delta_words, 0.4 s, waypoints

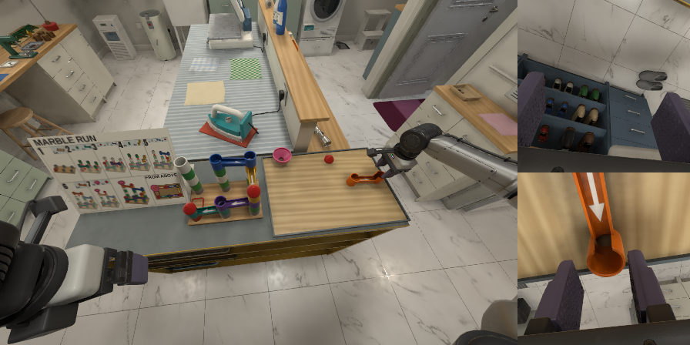R 487 555 368, 0 100 0, -11 0 99, 42. L -238 316 0, 0 100 0, 95 0 31, 94. Base. Head -18 57. Camera 655, 0 84 54, 100 0 0

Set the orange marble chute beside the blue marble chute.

R left 40 down 27 near 4 tipaway 0 B500500500
